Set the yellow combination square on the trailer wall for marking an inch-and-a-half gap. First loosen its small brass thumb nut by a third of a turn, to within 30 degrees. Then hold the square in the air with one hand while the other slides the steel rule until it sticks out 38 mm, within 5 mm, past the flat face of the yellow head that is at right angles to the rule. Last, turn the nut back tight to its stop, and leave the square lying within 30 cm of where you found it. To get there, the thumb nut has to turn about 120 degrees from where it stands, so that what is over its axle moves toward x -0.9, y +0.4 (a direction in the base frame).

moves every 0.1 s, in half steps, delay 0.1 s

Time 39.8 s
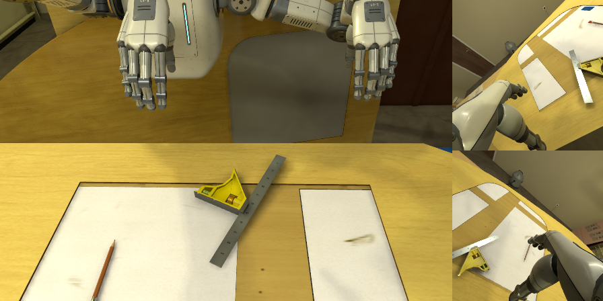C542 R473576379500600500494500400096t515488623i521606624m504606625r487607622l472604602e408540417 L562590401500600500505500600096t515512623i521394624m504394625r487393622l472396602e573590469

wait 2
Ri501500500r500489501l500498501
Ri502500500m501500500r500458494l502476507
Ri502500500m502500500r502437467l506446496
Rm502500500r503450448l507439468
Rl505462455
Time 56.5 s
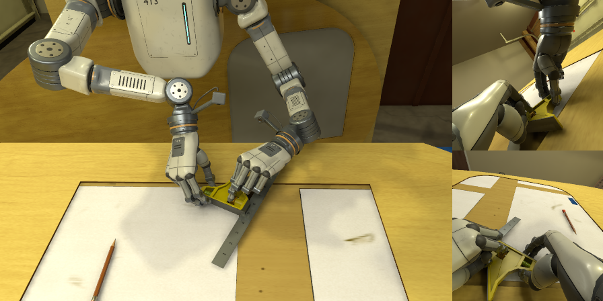C542 R486642374540590485465500406023t515528624i522567625m506565624r490543556l478542551e410581411 L501640371451574454552568553000t521453579i516445627m506457574r490460566l478461560e540630469

L505518509t501504502
L504518508t500504502i501509498
L502518510t500504502i502510497
L502516510i502513496
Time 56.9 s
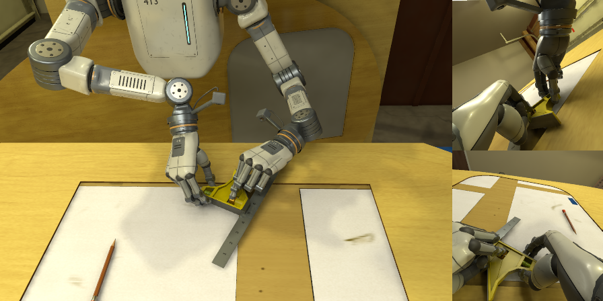C542 R486642374540590485465500406023t515528624i522567625m506565624r490543556l478542551e410581411 L502641372451574454552568553000t522457581i515442627m506457574r490460566l478461560e540630471

L504514508t499500500i503516495
L504514508t500498499i503518495
L504514508t500498499i503519494
L502512504i503518494
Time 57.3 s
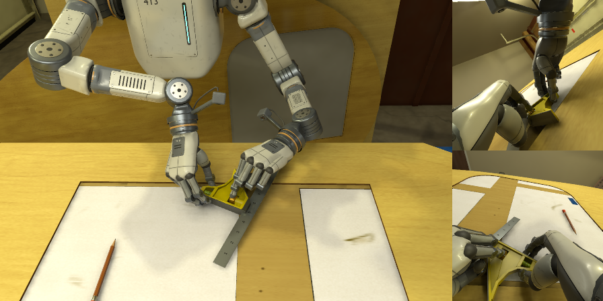C542 R486642375540590485465500406023t514528624i522567625m507565624r490543556l478542551e410581411 L503641374450573453551568552000t521457581i516445627m506457574r490460566l478461560e540630472

L498498499i503517494
L498482496i503517494
L495476488i502513494
L488478480i500504498
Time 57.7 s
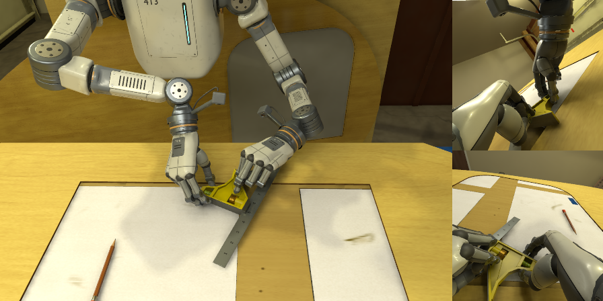C542 R486642374540590485465500406023t514528624i522567625m507565624r490543556l478542551e410581411 L503638374451574454552567553000t521457580i519458622m506457574r490460566l478461560e542629471

L486490476i499497501
L488500477i498491504
L493504486i499493503
Li499495502
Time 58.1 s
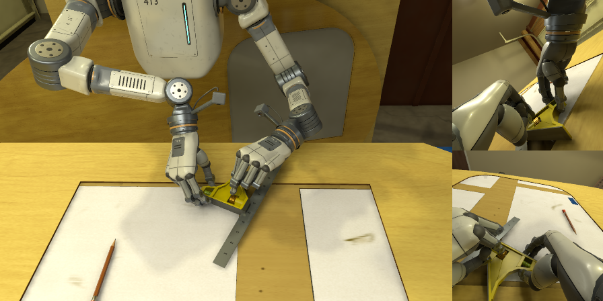C542 R486642374540590485465500406023t514528624i522567625m507565624r490543556l478542551e410581411 L500636369451574455552567553000t521456580i517454624m506457574r490460566l478461560e541629466

hold
hold
L500512500500496500500
L502522504500494500500
L504528508
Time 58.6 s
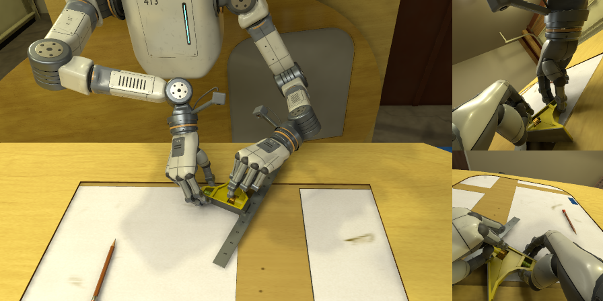C542 R486642374540590485465500406023t514528624i522567625m507565624r490543556l478542551e410581411 L500638369452574453551567554000t521456580i517452625m506457574r490460566l478461560e540629468

L506526508
L503520505i500502499
L502518504
L503518505i501504499
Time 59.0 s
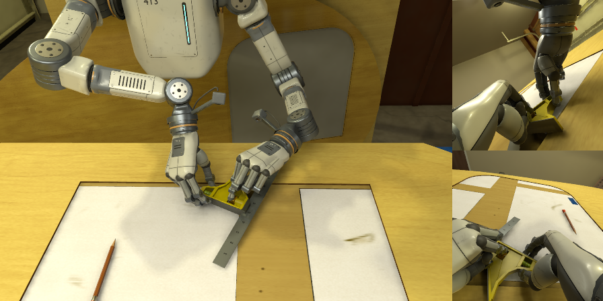C542 R486642374541590485465500406023t514528624i522567625m507565624r490543556l478542551e410581411 L501640371452574452550568554000t521454579i516448626m506457574r490460566l478461560e540630470

L505518507i501504499
L506518508t499503502
L505518509i501507498
L505518509t499504502i501509498
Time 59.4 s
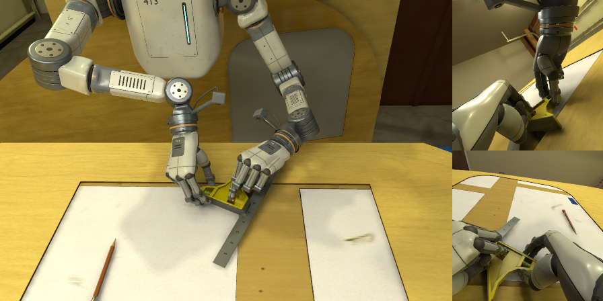C542 R486642374541590485465500406023t514528624i522567625m507565624r490543556l478542551e410581411 L501640372452574452550568554000t521453579i516444627m506457574r490460566l478461560e540630471

L504518508t500504502i501510497
L502516510t500503502i501512497
L504516511t500501500i502514496
L505516509t500499499i502515496
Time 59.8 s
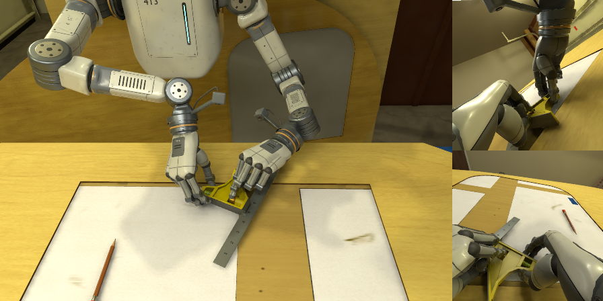C542 R486642375540590485465500406023t514528623i522567625m507565624r490543556l478542551e410581411 L502640373452573452550568554000t521458581i516444627m506457574r490460566l478461560e540630473

L503516505i502514495
Lt500498499i503516494
L502512501i502513495
L502498501
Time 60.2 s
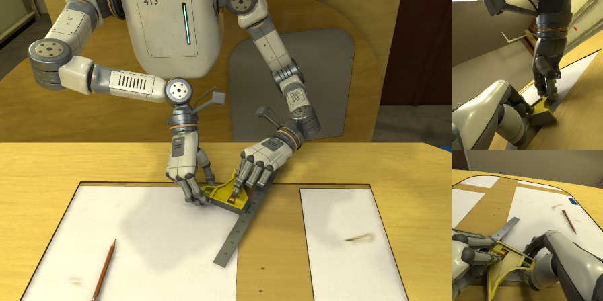C542 R486642375541590485465500406023t514528624i522567625m507565624r490543556l478542551e410581411 L503640374452573452550568554000t521456580i517452625m506457574r490460566l478461560e540630473

L500482500
L495476491i502510495
Rt505541479m499483495 L490478478i500501499
L488492474i499496502
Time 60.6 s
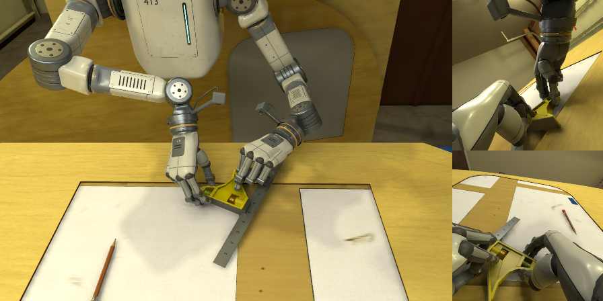C542 R486642374540590485465500406023t514528623i522567625m507565624r490543556l478542551e410581411 L502637373452574453551567554000t520457581i518459622m506457574r490460566l478461560e542629471

L488502477i499494502
L493504486
L497502495
hold
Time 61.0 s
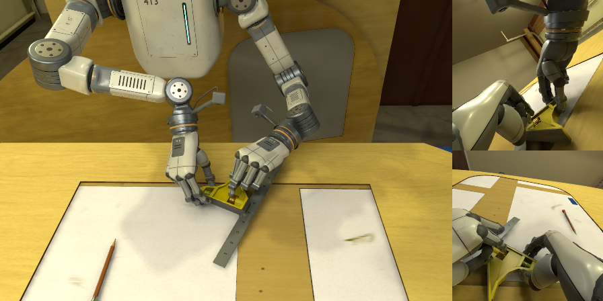C542 R486642374540590485465500406023t514528624i522567625m507565625r490543556l478542551e410581411 L500636370452574453551567554000t521456580i517453624m506457574r490460566l478461560e541629468

hold
R497514500503500500500 L503510505
L508520512
L505526509
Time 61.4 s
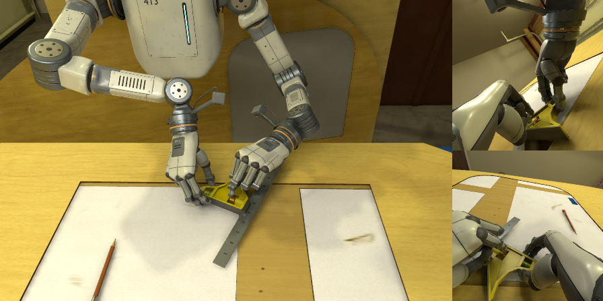C542 R486642374541590485465501406023t514528624i522567625m507565625r490543556l478542551e410581411 L501638371452574453551567554000t521456580i517453624m506457574r490460566l478461560e541629470

L502526504
Li500498501
L500516497i500498501
L496516492
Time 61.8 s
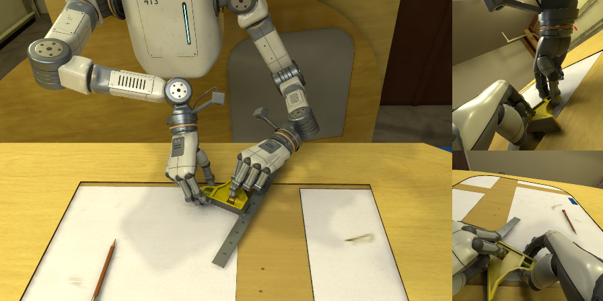C542 R486642374541590485465500406023t514528624i522567625m507565625r490543556l478542551e410581411 L501640372452574452550568554000t521456580i517449626m506457574r490460566l478461560e540630471

L493516486i500503499
L492514485
L492512485t501501501i500505498
L495500491
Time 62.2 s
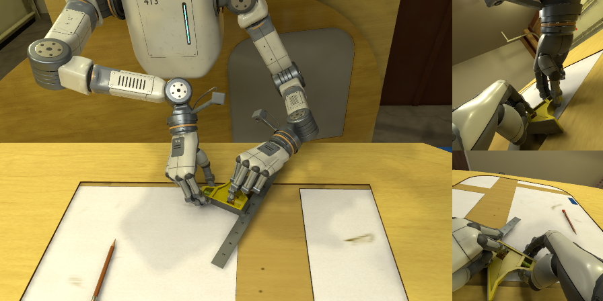C542 R486642374541590485465500406023t515528624i522567625m507565625r490543556l478542551e410581411 L500640369452574453551567554000t521455580i517450625m506457574r490460566l478461560e540630468

L498486496501502498500i501504499
L504466501501512493500i500501500
L512454507502522486500i500502499
L523456516501526483500i500501500
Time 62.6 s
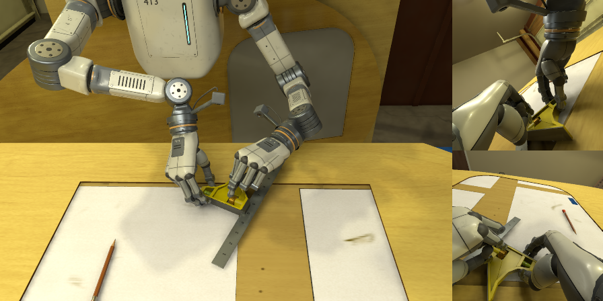C542 R486642374541590485465500406023t515528624i522567625m507565625r490543556l478542551e410581411 L501634370453577458559564550000t522456581i517453624m506457574r490460566l478461560e545626464

L529462522501528480500i500499500
L534470525501528480500i500499500
L535476527503528481500i500499500
L535482527501528483500i500502500
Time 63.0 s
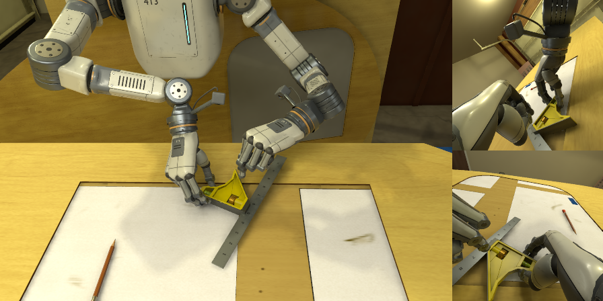C542 R486642374541590485465500406023t515528624i522567625m507565625r490543556l478542551e410581411 L508627376457584468576553537000t522456581i517453624m506457574r490460566l478461560e554618460

L535484524501526483500
L529488519503522484500
L520492514502518488500i500499501
L511498509502510494500
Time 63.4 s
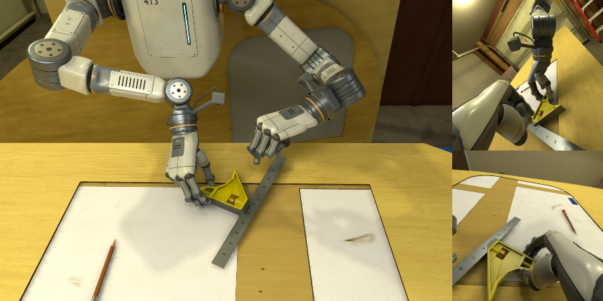C542 R486642374541590485465500406023t515528624i522567625m507565625r490543556l478542551e410581411 L514624381462589475587544523000t522456581i517453624m506457574r490460566l478461560e559612457

L503500503
hold
L500502497500500500500
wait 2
Lt499499507i499490503m500500504
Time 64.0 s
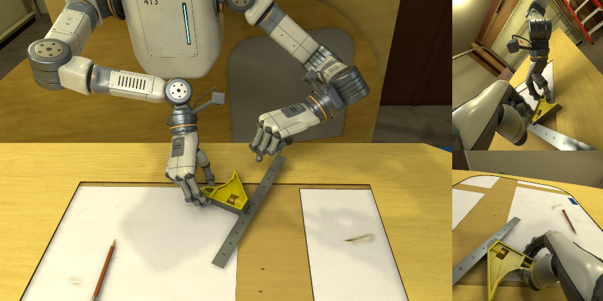C542 R486642374541590485465500406023t515528624i522567625m507565625r490543556l478542551e410581411 L515624381462589476588543522000t522456581i518454624m506457574r490460566l478461560e559612457

Lt498507528i498471505m499499520
Lt495531542i501455503m499478542l501500500
Lt495550534i506455498m500445544
Lt496548514i506470496m501447528
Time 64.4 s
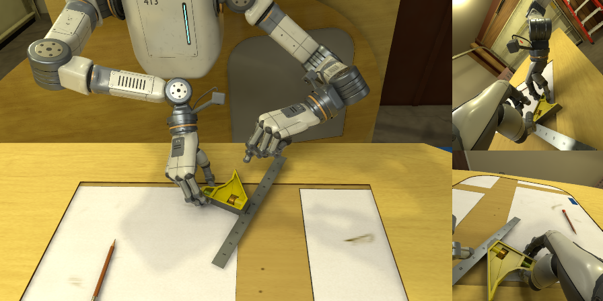C542 R486642374541590485465500406023t515528624i522567625m507565625r490543556l478542551e410581411 L515624381462589476587543522046t517483624i518410628m505435618r490460566l478461560e559612457

Lt499526500i505484496m501464507
Lt499511497m501482500
hold
hold
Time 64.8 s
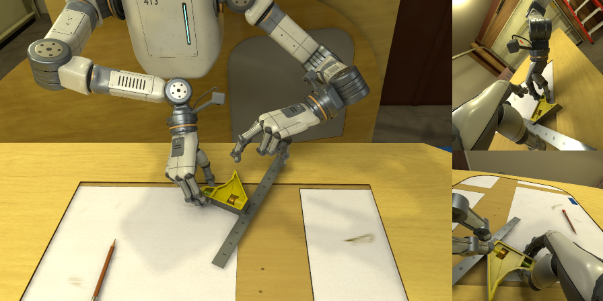C542 R486642374541590485465500406023t515528624i522567625m507565625r490543556l478542551e410581411 L515624381462589476587543522096t515511623i523397625m506395625r490460566l478462560e559612457

Lt500501500
hold
hold
hold
R499512502 L506498505501510493500t500497501i500502500m500504500
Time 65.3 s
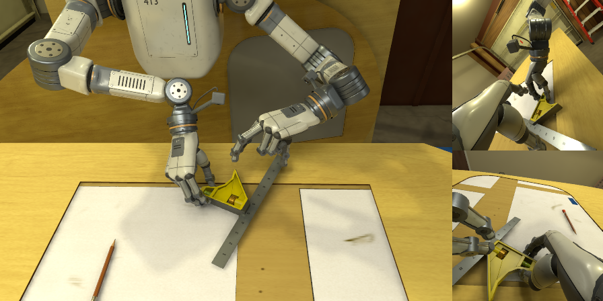C542 R486642374541590485465500406023t515528624i522567625m507565625r490543556l478542551e410581411 L515624381462589476587543522096t515512623i523397625m506394625r490460566l478462560e559612457

R499510502 L509498511502520486500t500489501i500511500m500512500
R499508502 L514498514503522484500t500489501
R499506502 L514500517503524484500t500487500i501507499m500512500
R499504502i499478491m498482493 L516500518503524484500t500489500i501509499m500512500
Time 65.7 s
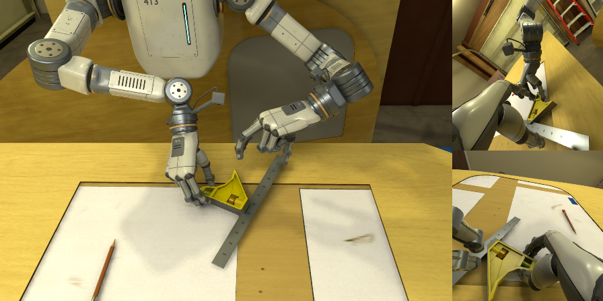C542 R486641374540590485465501406023t515528624i522567625m507565625r490543556l478542551e410581411 L517624384468593482593534510080t515501624i523408626m506405625r490460566l478462560e561608453

L515502520503524484500t500488500i500512500m500512500
R499504502 L515506520503522484500t500487500i500512500m500512500
R499504502i497479492m500483494 L514508517503522484500t500495500i500502500m500502500l501499499
L513512516503524484500t501481497i499508499m500509498r500500498l501499498
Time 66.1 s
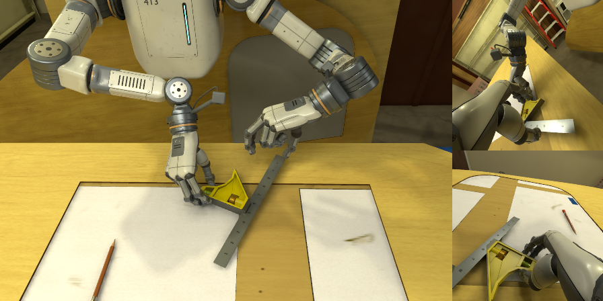C542 R486641374540590486465501406023t514528623i525567625m504565625r490543556l478542551e410581410 L521624389477597489597523494051t515486624i524420625m506420626r490460566l478462560e562604450

L513516516503524484500t500497500i500504500m500505500r499500500l501500500
L510520513503522484500t500499500i500502500m500502500r500500501
L507522511503522484500t501486497i500509499m500508498r500500499l500500499e503484487
L503524505501524483500t500502500i500501500m500501500r500500501l500499500e504480485
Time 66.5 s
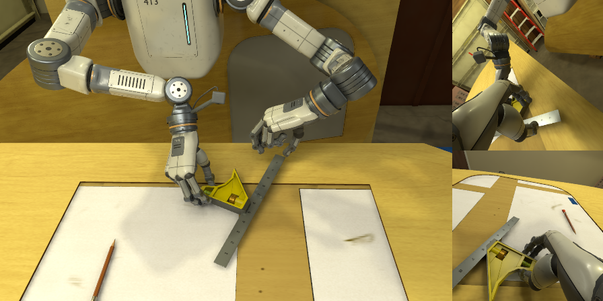C542 R486641374540590486465501406023t514528623i524567625m505565625r490543556l478542551e410581410 L524628392487599494597512477041t515480624i523424625m506424625r490460566l479461560e562602447

L502526504501522483500m500499501l500500501e501482483
L500524503503518487500r500500501l500500501e497490485
L500522500502514491500i500498500e497494487
L500528500501508496500
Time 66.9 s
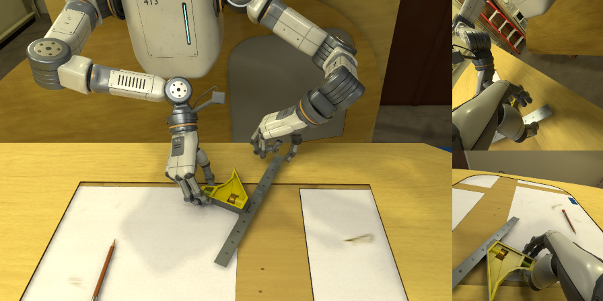C542 R486641374540590486465501406023t514528623i524567625m505565625r490543556l478542551e410581410 L524633393497600497593501462041t515481624i523425625m506425625r490460566l479461560e562599443

L500532500
L500532500
L498526499
L500522500
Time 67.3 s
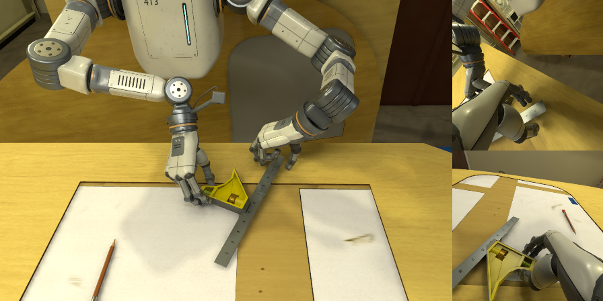C542 R486641374540590486465501406023t514528623i524567625m505565625r490543556l478542551e410581410 L525640393498600498592500460042t515482624i523425625m506424626r490460566l479461560e561601444

L500516500
Rt506541480i497478491m500482493 L500510500
hold
Lt500500501
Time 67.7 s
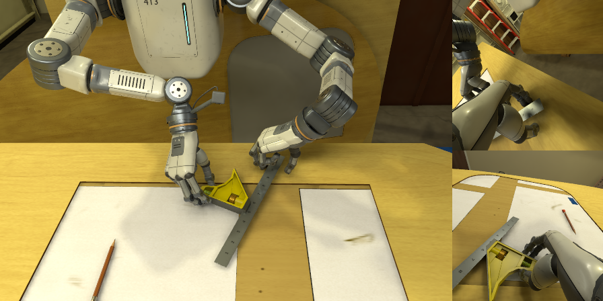C542 R486641375540590486465501406023t514528624i524567625m505565625r490543556l478542551e410581410 L524641394498600497592500460042t515482624i524425625m506425625r490460566l479461560e561601444

hold
Lt500495501i500504501m500505500
Lt500495500
Lt500495500i500505500m500506500
L501512498t500494500i500507500m500505500
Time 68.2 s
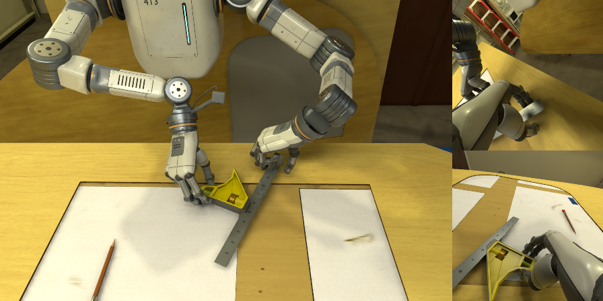C542 R486641375540590486465501406023t515528624i524567625m505565625r490543556l478542551e410581410 L524641394498600497592500460037t515480625i524426626m506430625r490460566l479461560e561601444

Lm500505500
Lt500494500i500507500m500506500
Lt500492499i500508499m500500499
Lt500492499i500509499
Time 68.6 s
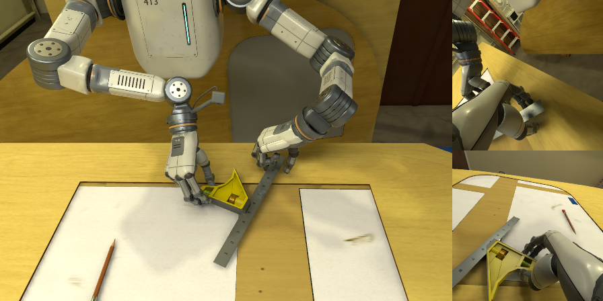C542 R486641374540590486465501406023t515528624i524567625m505565625r490543556l478542551e410581410 L524641393498600497592500460031t515478625i524431626m506434626r490460566l479461560e561601444

Lt500492499i500509499
L499512502500502500500
Lt500493499i499501499
Lt500493500i499500500
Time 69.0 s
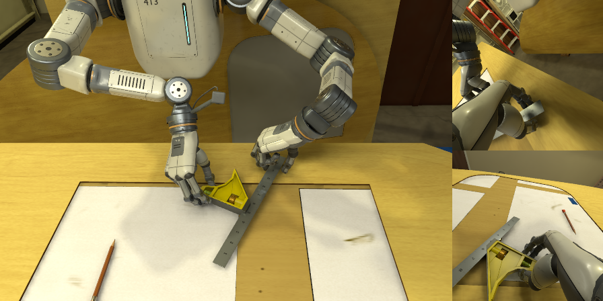C542 R486641374540590486465501406023t515528624i524567625m505565625r490543556l478542551e410581410 L524641393499600497592500460024t515474625i524437625m506432625r490460566l479461560e561601444

hold
Lt500494500
Lt500492499
Lt500491499
hold
Lt501489497i500505498m500503499
Lt503473489i498514495m499511496r500500497l500500498
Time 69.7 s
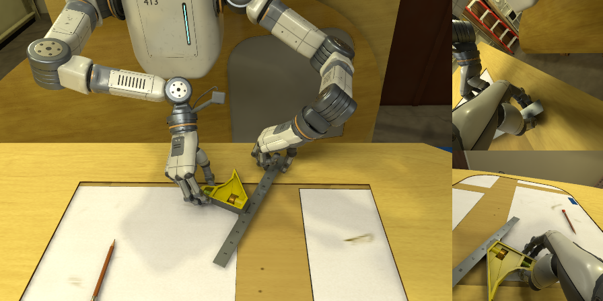C542 R486641375540590486465501406023t515528624i524567625m505565625r490543556l478542551e410581410 L525641393499600496592499460021t515470626i524436626m506432625r490460566l479461560e561601444

Lt505458478i497522491m499519492l501500497
L497510500t506459476i497521491m499518492r500500497
Lt503476486i497518492m500510495r500500497l501499497
Rt505540480i496476490m501481491 Lt503480489i496518492m500506497r500500497
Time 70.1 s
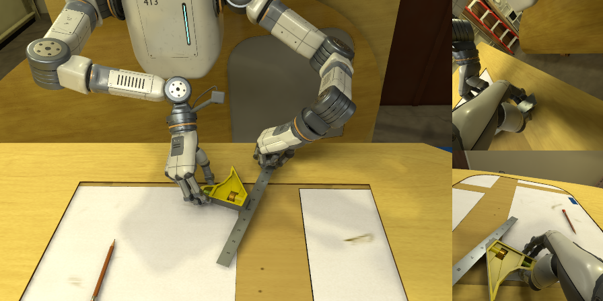C542 R486641375541590486465502406023t515529623i525568625m505566626r490543556l478542551e409581410 L524642393499600497592500460000t516448617i525445622m505447619r490460563l479461557e561602444

Li494517492m500507497r500500497l500500498
Lt503480489i496519492r500500497l500500498
R501504498 Li496520491m500508497l500500498
R501500498 Lt503479488m500509496r500499497l500499498
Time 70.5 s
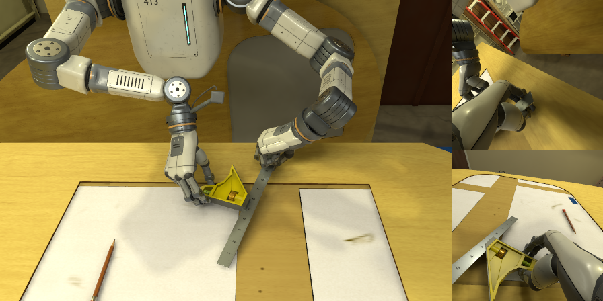C542 R486641375541590487465502406023t515529623i524568625m507566626r490543556l478542551e409581410 L524642394499600497592500460000t516447618i524447622m506448619r490460559l479460554e561601444

R501492498 Li496520490l500499498
R501486498 Lt503478487
R503480500t505539481m498480491 L502500501i494520490m498509495r499499499l500499499
R500478500 L500496500t502478487i495522489l500499499
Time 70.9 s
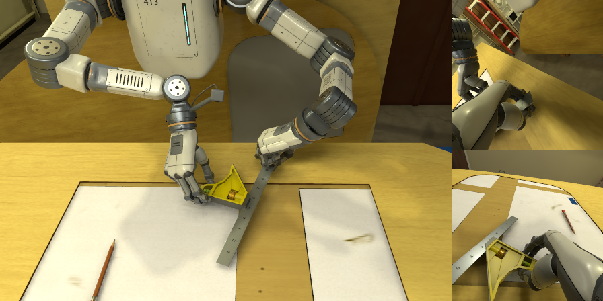C542 R486639375541590487465502406023t515529623i524568625m507566626r490543556l478542551e409579410 L525642393499600497592500460000t517448619i523447623m507448620r490459557l478459552e561601444

R500474500 L498492499m499510495r500499499
R500474500 L500488500r500498499
R502480501 L500490500t505477486
R500484500 L500494500
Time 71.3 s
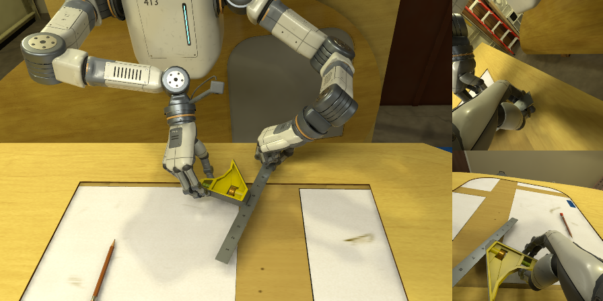C542 R486634375540591487465502406023t515529623i524568625m507566626r490543556l478542551e409577410 L525640393498600497592500460000t514448619i523450623m504449620r490457556l478458551e561601444

R500488500 L499496502
R500490500 Lt505477486
Li495520489
hold
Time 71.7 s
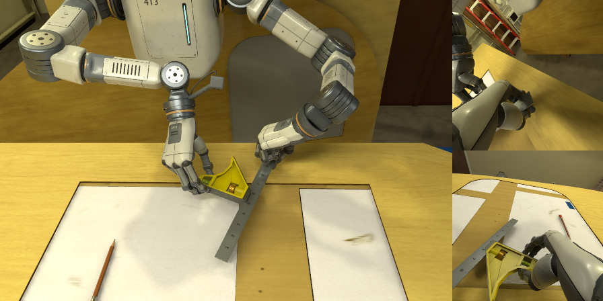C542 R486632375540591487465502406023t515529623i524568625m507566626r490543556l478542551e409576410 L524639393498600497592501460000t514448619i523449623m504450620r490457556l478458551e562601444

Rt506539481m498479490 Lt505477487
hold
hold
Li495520488m501509495
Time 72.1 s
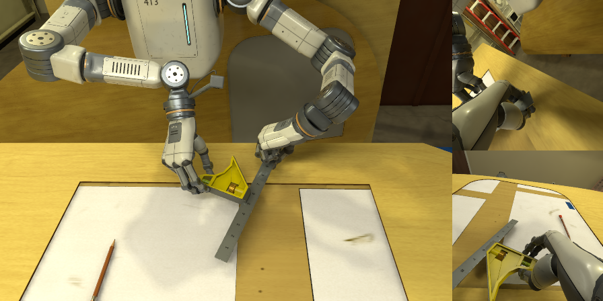C542 R486632375540591487465502406023t515529623i523568625m505565626r490543556l478542551e409576410 L524639393498600497592501460000t514448619i523450623m504450620r490457556l478458551e561601444

hold
L499500502501500498500i495521488
Lt503477486
Li494523487
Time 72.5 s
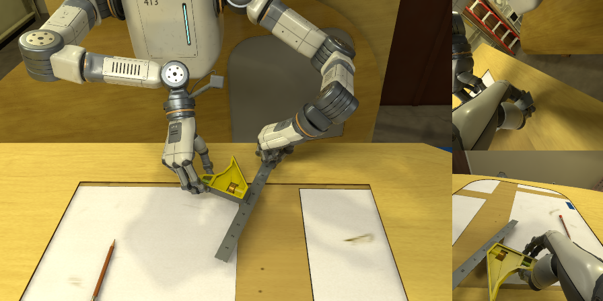C542 R486632375540591487465502406023t514529623i523568625m504565626r490543556l478542551e408576410 L524639393498600497592501460000t517448620i524448624m507449621r490457556l478458551e561601444

Lt502477487
hold
L504500508
L509498520
L514496533t501477487
L519494542
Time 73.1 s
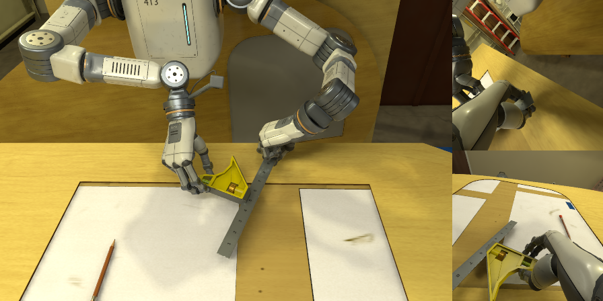C542 R486632375540591487465502406023t514529623i523568625m504566626r490543556l478542551e408576410 L526639397498600497592501460000t517448620i524448624m507449621r490457556l478458551e564599448

L523494548t501478487i493524486
L524492549m498510494
L521492546
L518494541
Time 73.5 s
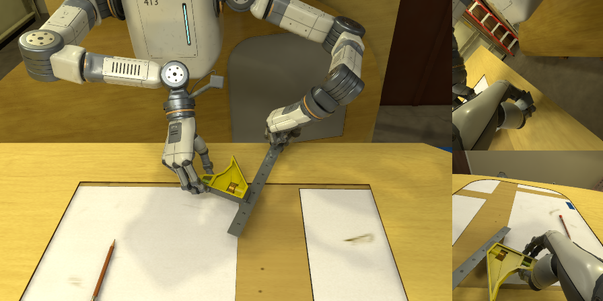C542 R486632375540591487465502406023t514529623i523568625m504565626r490543556l478542551e408576410 L531637407498600497592500460000t518448620i525448624m508450621r490457556l478458551e571592458

L516496534
L512496526
L507498516t500477487
hold
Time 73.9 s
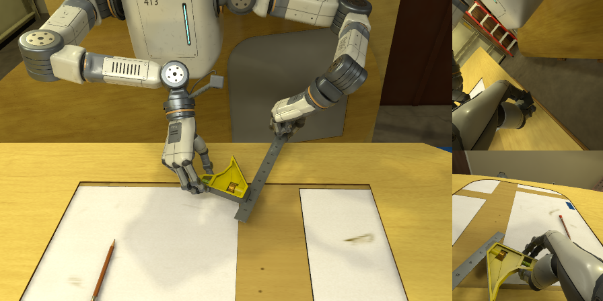C542 R486632375540591487465502406023t514529623i523568624m504565626r490543556l478542551e408576410 L533636413498600497592500460000t517448620i525448624m507450621r490457556l478458551e574583463

hold
Lt499478487
hold
R499498494498502499500 L500500497
R499498486498502496500 L501500490501500496500
